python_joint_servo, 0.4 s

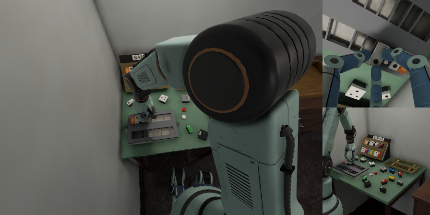R joints -44 28 103 -7 46 -53, 318 338 80, -7 -2 -100, -21 98 0, 23, tips 0 -18 147, 16 9 147, -18 10 147. Torso joints 215. Base. Camera 42 219 666, 49 7 -87, 13 -99 0
arm.servo_j([-0.764, 0.484, 1.800, -0.119, 0.797, -0.933])
arm.gripper.move(0.023)
arm.move_thumb(0.000, -0.018, 0.147)
arm.move_index(0.016, 0.009, 0.147)
arm.move_middle(-0.018, 0.010, 0.147)
torso.move(0.215)
base.move(0.000, 0.000, 0.000)

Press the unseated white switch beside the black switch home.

arm.servo_j([-0.757, 0.517, 1.800, -0.116, 0.773, -0.997])
arm.gripper.move(0.020)
arm.move_thumb(0.000, -0.018, 0.146)
arm.move_index(0.015, 0.009, 0.147)
arm.move_middle(-0.016, 0.009, 0.147)
